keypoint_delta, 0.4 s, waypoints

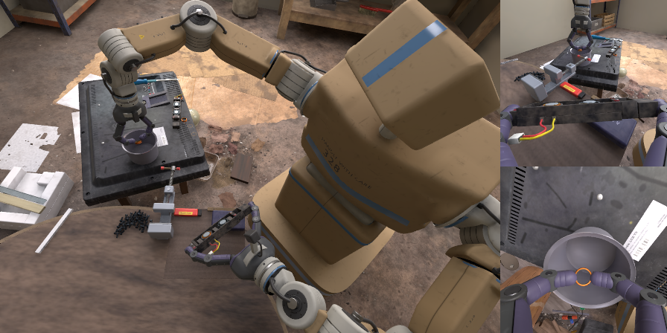R -286 647 519, 0 99 -16, 73 11 68, 14, tips 0 -16 130, 0 15 131. L 2 535 204, -59 41 70, 76 0 65, 126, tips 0 88 137, 0 -85 138. Camera 1121, 10 82 57, 99 -13 0

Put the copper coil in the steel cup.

R500500500503500503497499497t500500499i500499500 L500500500499499501500500500t500465512i500556510
